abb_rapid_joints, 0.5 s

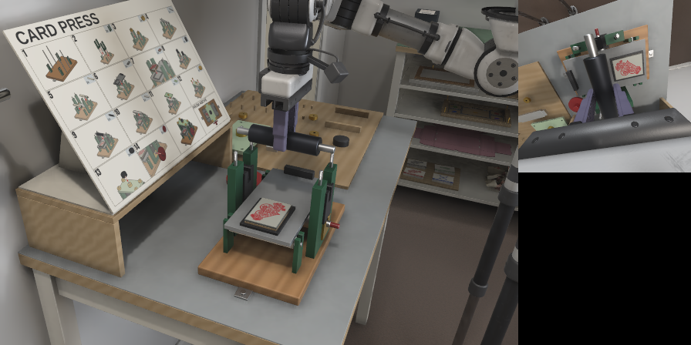R joints 1 104 -80 96 -75 98 -80, 578 384 207, 0 0 -100, 4 100 0, 32. Torso joints 618. Base. Camera 357 1095 550, 30 -82 -48, -93 -37 4
MoveAbsJ [1.2,103.7,-79.9,96.1,-74.9,98.4,-80.4], vmax, fine, tool0;
g_MoveTo 31.5;
Set_torso [617.9];
Set_base [0.0,0.0,0.0];

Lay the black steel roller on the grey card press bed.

MoveAbsJ [0.7,100.8,-83.4,98.1,-78.3,95.1,-79.9], vmax, fine, tool0;
g_MoveTo 17.9;
Set_base [0.0,-0.1,0.0];
